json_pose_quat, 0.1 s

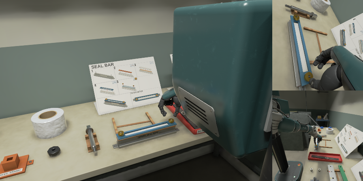R 473 -75 97, -1 1 -100, 60 80 1, 31, tips 15 23 125, 23 70 126, 6 69 125, -10 40 66, -22 39 59. Camera -214 289 526, 89 -27 -37, -31 -95 -5
{"arm": {"position": [0.473, -0.075, 0.097], "rotation": [0.007, -0.317, -0.948, -0.005], "gripper": 0.031, "thumb": [0.015, 0.023, 0.125], "index": [0.023, 0.070, 0.126], "middle": [0.006, 0.069, 0.125], "ring": [-0.010, 0.040, 0.066], "little": [-0.022, 0.039, 0.059]}}

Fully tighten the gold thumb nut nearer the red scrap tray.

{"arm": {"position": [0.473, -0.082, 0.086], "rotation": [0.008, -0.317, -0.948, -0.003], "middle": [0.006, 0.070, 0.125], "little": [-0.021, 0.039, 0.059]}}
